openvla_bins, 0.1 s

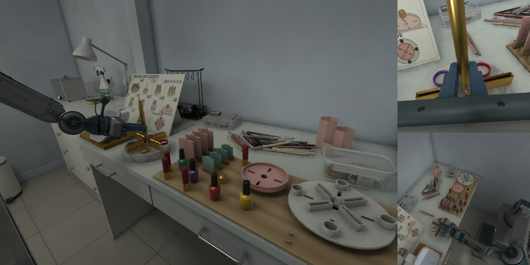R -215 -18 735, 78 5 63, 59 27 -76, 15. Base. Camera 349, -7 -92 -37

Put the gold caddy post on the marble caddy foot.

129 132 130 128 128 128 0 128 128 128
